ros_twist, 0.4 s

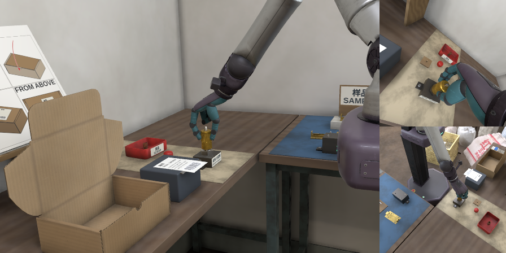R 556 -281 88, -1 1 -100, 99 -13 -1, 23, tips 13 27 124, 24 64 124, 7 67 125, -10 43 56, -22 42 51. Base. Camera 94 828 431, 41 -88 -25, -91 -41 -6

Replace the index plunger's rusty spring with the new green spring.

twist: {linear: {x: -0.001, y: 0.001, z: -0.004}, angular: {x: -0.01, y: 0.02, z: -0.98}}
gripper: {position: 0.008}
thumb: {thumb_x: 0.003, thumb_y: 0.001, thumb_z: -0.001}
index: {index_x: 0.000, index_y: 0.000, index_z: 0.000}
middle: {middle_x: 0.000, middle_y: 0.000, middle_z: 0.000}
ring: {ring_x: 0.000, ring_y: 0.000, ring_z: 0.000}
little: {little_x: 0.000, little_y: 0.000, little_z: 0.000}
cmd_vel: {linear: {x: 0.001, y: 0.000}, angular: {z: 0.002}}
